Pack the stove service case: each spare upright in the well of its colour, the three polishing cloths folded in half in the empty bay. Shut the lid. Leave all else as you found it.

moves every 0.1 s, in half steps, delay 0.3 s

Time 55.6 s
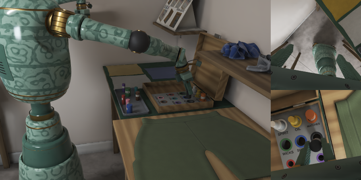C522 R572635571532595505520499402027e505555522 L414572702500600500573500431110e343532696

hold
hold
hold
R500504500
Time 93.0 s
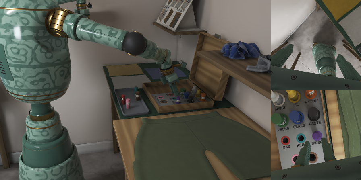C522 R551634568533594508528498404030e501553506 L414572701500600500573500431110e343531696

R435502563500496500500
R435502561
R437502559500496500503
R437502559e509510547
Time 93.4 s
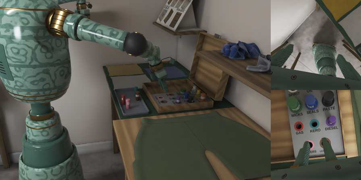C522 R538633579533594508530498405031e502554509 L414572702500600500573500431110e343531696

R435502561
R437500561500496500500
R437500561
R440500557
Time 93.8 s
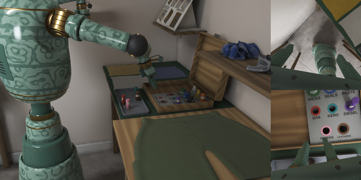C522 R525634592533594509532498405034e504557517 L414572701500600500573500431110e343531696

R443502552502498500500
R448510539
R454518526500498500500
R467528512
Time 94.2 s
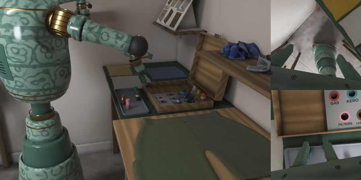C522 R512634605533594510534498406034e504561529 L414572702500600500573500431110e343531696

R479536502
R489538496
R496534497
R500528500
